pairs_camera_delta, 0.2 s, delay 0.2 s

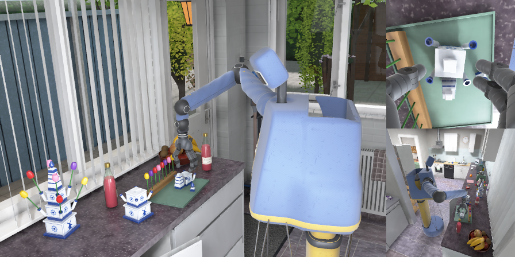R -48 221 2330, 5 95 30, 80 14 -58, 78, tips 0 -51 177, 15 49 178, -15 49 178. Base. Camera 1950, -5 -96 -29

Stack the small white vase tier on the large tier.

position x=+0 y=+13 z=+4 rotation rx=-0.3 ry=+0.4 rz=+0.5 grip=+1 thumb thumb_x=+0 thumb_y=+0 thumb_z=+0 index index_x=+0 index_y=+0 index_z=+0 middle middle_x=+0 middle_y=+0 middle_z=+0
